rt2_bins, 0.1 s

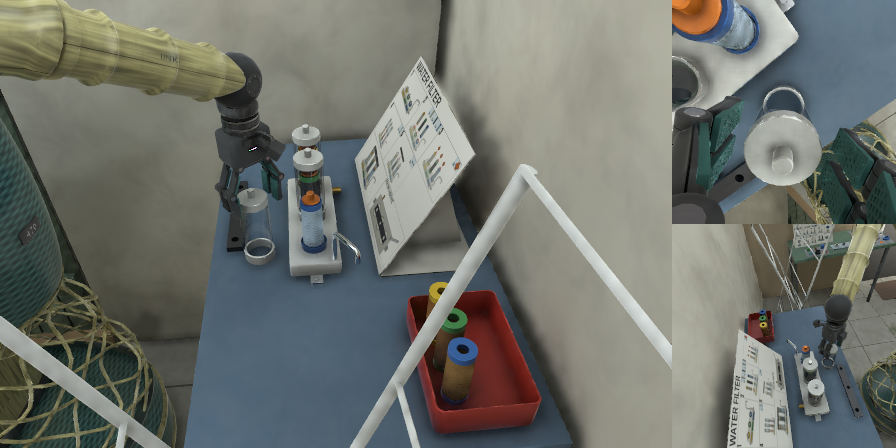R 625 61 146, 0 0 -100, -70 -71 0, 75. Camera 870 -713 721, -9 77 -63, 100 9 -3

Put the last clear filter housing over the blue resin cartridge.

0 128 128 127 128 128 128 155
